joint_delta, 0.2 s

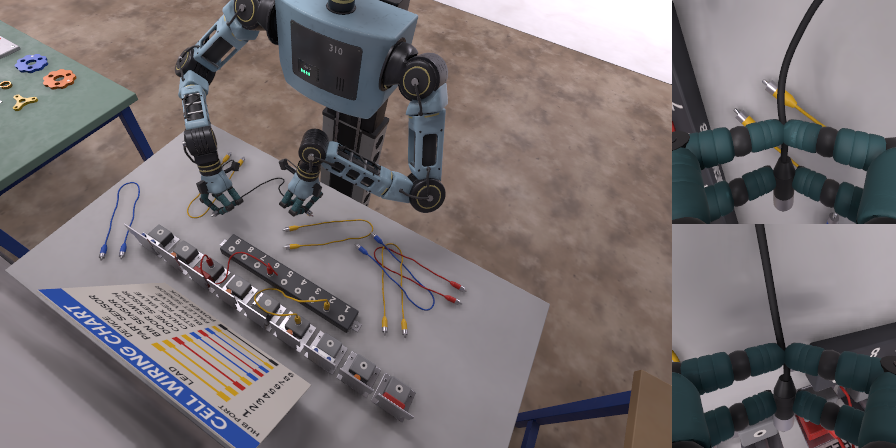R joints 25 44 -48 112 50 -70 -39, 441 -116 53, 23 34 -91, -2 94 35, 0, tips 19 -7 107, 19 8 107, -19 12 108, -19 -12 107. L joints 20 29 -56 131 25 -104 59, 336 67 92, 22 -7 -97, -97 12 -23, 0, tips 19 6 107, 19 -6 107, -19 -12 107, -19 12 107. Torso joints 769. Base. Camera 807 419 930, -49 -24 -84, -52 85 6

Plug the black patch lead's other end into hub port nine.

R388563572552538704507501t500510493i500486488m500486489r500514489 L457507498531363547627500t500492494i500513489m500514489r500486489 B500500500
